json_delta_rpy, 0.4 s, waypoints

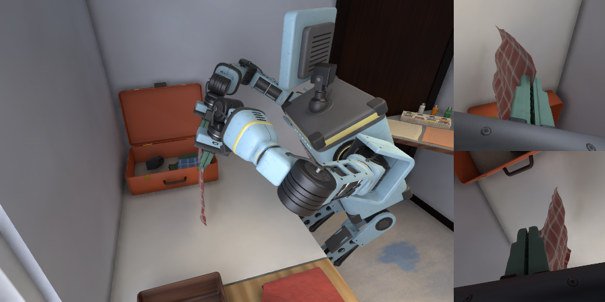R 563 -89 320, 42 7 -90, -91 0 -42, 2. L 561 145 320, 42 -7 -91, 91 0 42, 2. Base. Camera 545 843 773, -8 -86 -50, -99 11 -3

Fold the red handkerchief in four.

{"right": {"position": {"x": -0.1, "y": -1.2, "z": 0.4}, "rotation": {"roll": 0.1, "pitch": -0.3, "yaw": 0.0}, "grip": 0.00}, "left": {"position": {"x": -1.0, "y": -0.2, "z": 0.8}, "rotation": {"roll": 0.3, "pitch": -0.1, "yaw": 0.3}, "grip": 0.00}, "base": {"forward": 66.8, "left": 20.4, "turn_left": 7.5}}
